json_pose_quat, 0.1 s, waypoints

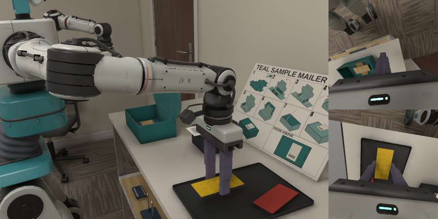R 385 -556 66, 1 0 -100, 16 99 0, 54. L 396 206 161, 0 -7 -100, 34 94 -6, 0. Base. Camera -4 -996 462, 47 82 -33, 86 -51 -5
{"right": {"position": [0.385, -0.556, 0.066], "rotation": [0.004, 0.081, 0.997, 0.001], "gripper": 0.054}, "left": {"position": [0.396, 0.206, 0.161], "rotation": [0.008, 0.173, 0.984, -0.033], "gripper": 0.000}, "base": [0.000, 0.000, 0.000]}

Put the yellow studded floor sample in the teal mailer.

{"right": {"position": [0.388, -0.539, 0.083], "rotation": [0.001, 0.080, 0.997, 0.001], "gripper": 0.044}, "left": {"position": [0.396, 0.205, 0.160], "rotation": [0.011, 0.175, 0.984, -0.033]}, "base": [0.000, -0.001, 0.000]}
